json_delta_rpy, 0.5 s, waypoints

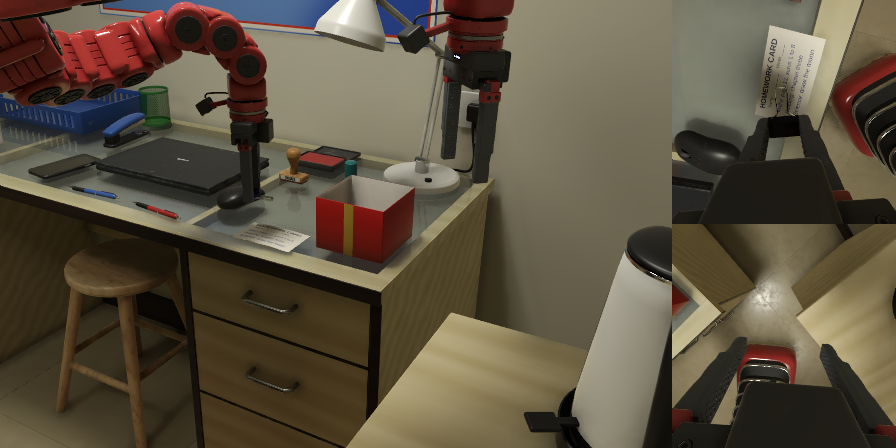R 696 -78 268, 0 0 -100, 0 -100 0, 80. L 496 349 84, 1 0 -100, -46 -89 0, 31. Camera 322 -812 544, 25 88 -41, 96 -27 1

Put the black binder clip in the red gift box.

{"right": {"position": {"x": -0.1, "y": 0.0, "z": 0.1}, "rotation": {"roll": 0.0, "pitch": -0.1, "yaw": 0.0}}, "left": {"position": {"x": 136.7, "y": -57.4, "z": 48.2}, "rotation": {"roll": 0.5, "pitch": 0.1, "yaw": -2.0}, "grip": 0.00}}
